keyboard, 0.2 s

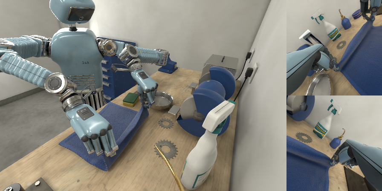R -100 370 278, 9 99 -8, 76 -12 -64, 0, tips 17 76 127, 18 93 128, 7 72 74, -10 65 57, -22 62 51. L 22 371 529, -5 100 5, -67 -7 74, 0, tips 18 -73 127, 19 -89 126, 7 -66 80, -10 -64 58, -22 -62 51. Camera 447, 1 52 85, 100 -3 0

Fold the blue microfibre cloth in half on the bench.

R> a32 r6 w16 i1 j1 middle 0 0 -2 L> a33 r5 w16 i6 e1 j5
